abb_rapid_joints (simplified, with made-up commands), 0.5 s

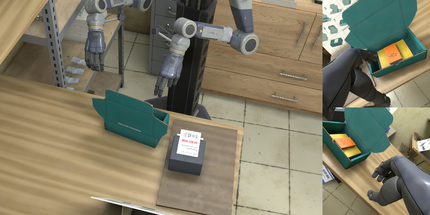R joints -36 -3 48 109 34 -70 -39, 447 -176 995, 15 12 -98, 87 46 19, 30, tips 15 24 124, 21 70 126, 4 67 124, -12 69 121, -28 71 109. L joints 61 18 -96 114 -5 -83 52, 425 90 1004, 1 -14 -99, -98 -17 1, 92, tips 15 7 124, 24 -100 125, 7 -100 125, -10 -40 66, -21 -39 60. Torso joints 748. Base. Camera 1517 553 2174, -62 -26 -74, -45 89 6
T_ROB_R: MoveAbsJ [-36.1,-3.2,47.6,109.3,33.9,-70.2,-39.1], v10, fine, tool0;
T_ROB_R: g_MoveTo 29.7;
T_ROB_R: Set_thumb [15.1,24.2,124.5];
T_ROB_R: Set_index [21.4,70.4,125.9];
T_ROB_R: Set_middle [4.0,67.3,124.4];
T_ROB_R: Set_ring [-12.1,68.7,121.4];
T_ROB_R: Set_little [-27.7,70.9,108.8];
T_ROB_L: MoveAbsJ [60.6,18.0,-95.6,114.1,-4.8,-82.5,52.3], v10, fine, tool0;
T_ROB_L: g_MoveTo 91.8;
T_ROB_L: Set_thumb [14.8,6.5,124.3];
T_ROB_L: Set_index [23.7,-100.2,125.0];
T_ROB_L: Set_middle [6.5,-100.5,125.1];
T_ROB_L: Set_ring [-10.0,-40.2,65.8];
T_ROB_L: Set_little [-21.4,-38.9,59.6];
Set_torso [748.0];
Set_base [0.0,0.0,0.0];

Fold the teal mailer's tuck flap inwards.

T_ROB_R: MoveAbsJ [-36.1,-3.2,47.6,109.3,33.9,-70.2,-39.2], v10, fine, tool0;
T_ROB_R: g_MoveTo 72.4;
T_ROB_R: Set_thumb [15.5,-12.4,123.1];
T_ROB_R: Set_index [15.3,105.6,123.9];
T_ROB_R: Set_middle [6.2,44.5,76.6];
T_ROB_R: Set_ring [-10.0,39.9,68.4];
T_ROB_R: Set_little [-21.5,39.2,61.7];
T_ROB_L: MoveAbsJ [60.5,18.0,-95.6,114.0,-4.8,-82.5,52.3], v10, fine, tool0;
T_ROB_L: g_MoveTo 92.1;
T_ROB_L: Set_thumb [14.9,5.9,124.3];
T_ROB_L: Set_index [23.6,-100.5,125.0];
T_ROB_L: Set_middle [6.6,-100.9,125.3];
T_ROB_L: Set_ring [-10.0,-40.2,66.0];
T_ROB_L: Set_little [-20.9,-39.0,59.1];
Set_base [-0.1,0.1,0.0];
